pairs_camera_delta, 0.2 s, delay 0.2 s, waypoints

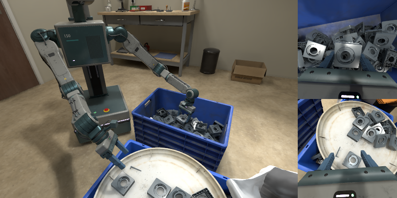R -106 249 619, 64 73 24, 0 31 -95, 80. L 261 145 1130, -22 88 43, -68 -45 58, 74. Camera 983, -2 -84 -54

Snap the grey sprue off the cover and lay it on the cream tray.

R: position x=-4 y=-7 z=-4 rotation rx=-0.1 ry=-0.2 rz=+0.1 | L: position x=+1 y=+50 z=+30 rotation rx=-0.4 ry=-0.1 rz=+0.0 grip=-10
